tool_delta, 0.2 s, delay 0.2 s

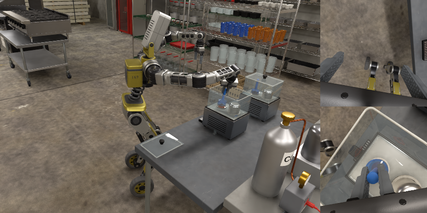R 489 708 1607, -7 91 41, 100 7 1, 17. L 347 618 2043, 0 100 0, 23 0 -97, 110. Base. Camera 998, 2 47 88, 100 -4 0

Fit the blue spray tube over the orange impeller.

R494508515505500502483 L500500500 B500500500
